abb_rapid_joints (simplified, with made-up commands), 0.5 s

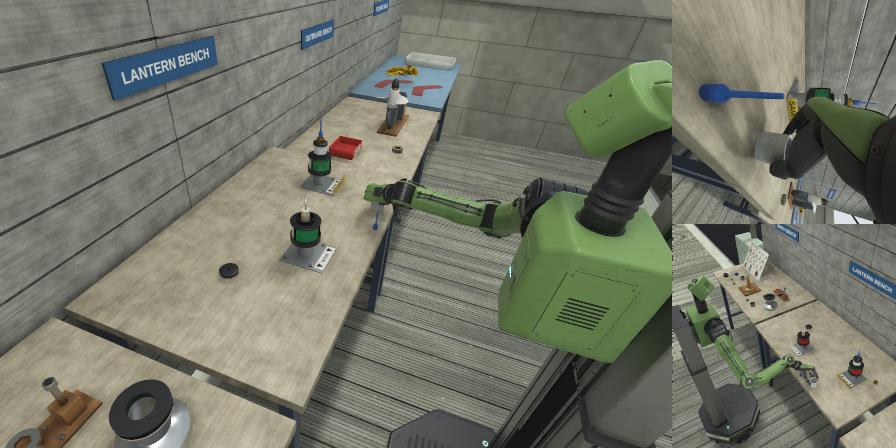R joints 4 49 96 -62 -2, 501 -569 48, -1 -77 -64, 100 -2 1, 28, tips 15 17 125, 15 75 125, 6 44 65, -10 41 57. Torso joints 692. Base. Camera 295 577 778, 24 -77 -59, -94 -34 5
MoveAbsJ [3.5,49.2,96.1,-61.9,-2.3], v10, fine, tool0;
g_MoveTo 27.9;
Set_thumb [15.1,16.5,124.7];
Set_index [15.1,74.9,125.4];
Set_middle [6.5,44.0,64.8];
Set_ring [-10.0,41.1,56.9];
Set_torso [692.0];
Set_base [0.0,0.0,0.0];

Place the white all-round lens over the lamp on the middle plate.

MoveAbsJ [14.8,41.7,103.1,-75.3,-14.9], v200, fine, tool0;
g_MoveTo 13.4;
Set_thumb [15.9,28.9,123.2];
Set_index [16.3,62.8,123.5];
Set_middle [6.5,45.0,62.8];
Set_ring [-9.9,41.3,56.4];
